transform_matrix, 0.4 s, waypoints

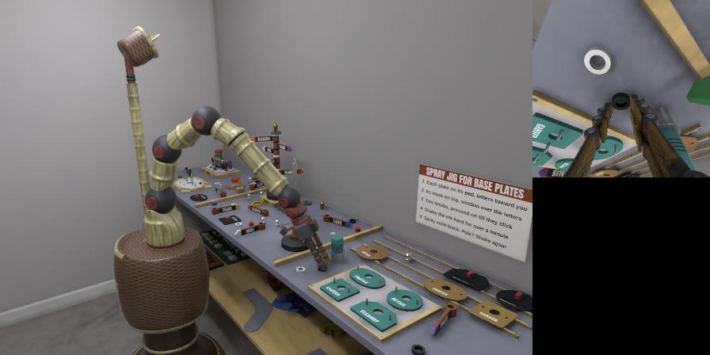R 572 -430 28, 37 -21 -91, 52 86 1, 31. Base. Camera 23 -1661 761, 26 92 -28, 96 -29 -5
matrix: -0.774 0.516 0.367 0.572 0.471 0.857 -0.210 -0.430 -0.422 0.010 -0.906 0.028; gripper: 0.031
base: 0.000 0.000 0.000

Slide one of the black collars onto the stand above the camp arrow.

matrix: -0.776 0.516 0.363 0.554 0.470 0.857 -0.212 -0.399 -0.421 0.006 -0.907 0.168; gripper: 0.026
